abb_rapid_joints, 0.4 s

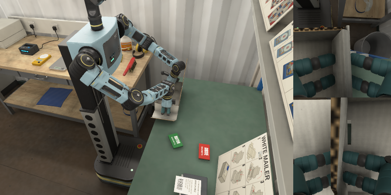R joints 47 1 -87 63 48 -78 -22, 406 24 855, 0 -8 -100, 2 100 -8, 0, tips 19 -9 107, 19 7 105, -19 8 106, -19 -8 106. L joints 26 39 -50 84 53 -99 -59, 363 268 878, -37 9 -92, 5 100 7, 14, tips 19 15 106, 19 -15 105, -19 -17 105, -19 15 103. Torso joints 874. Base. Camera 563 -888 1846, -22 71 -67, 97 25 -6
T_ROB_R: MoveAbsJ [47.2,1.1,-86.6,63.5,47.8,-78.2,-21.5], vmax, fine, tool0;
T_ROB_R: g_MoveTo 0.0;
T_ROB_R: Set_thumb [18.5,-9.3,106.8];
T_ROB_R: Set_index [18.6,6.8,105.1];
T_ROB_R: Set_middle [-18.6,7.5,105.8];
T_ROB_R: Set_ring [-18.6,-7.6,106.1];
T_ROB_L: MoveAbsJ [26.3,38.9,-50.0,84.3,53.4,-98.6,-59.4], vmax, fine, tool0;
T_ROB_L: g_MoveTo 14.0;
T_ROB_L: Set_thumb [18.6,14.8,106.4];
T_ROB_L: Set_index [18.6,-15.4,105.0];
T_ROB_L: Set_middle [-18.6,-17.0,104.8];
T_ROB_L: Set_ring [-18.6,14.7,103.4];
Set_torso [873.8];
Set_base [0.0,0.0,0.0];

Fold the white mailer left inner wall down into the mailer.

T_ROB_R: MoveAbsJ [47.1,0.8,-86.6,62.5,47.9,-78.0,-22.1], vmax, fine, tool0;
T_ROB_R: Set_thumb [18.5,-9.7,107.4];
T_ROB_R: Set_index [18.6,5.2,104.3];
T_ROB_R: Set_middle [-18.6,4.6,104.5];
T_ROB_R: Set_ring [-18.6,-5.4,104.1];
T_ROB_L: MoveAbsJ [27.0,36.8,-52.4,79.7,50.3,-97.0,-61.0], vmax, fine, tool0;
T_ROB_L: Set_thumb [18.6,15.1,106.0];
T_ROB_L: Set_index [18.6,-14.8,105.2];
T_ROB_L: Set_middle [-18.6,-16.8,105.1];
T_ROB_L: Set_ring [-18.6,13.8,103.4];
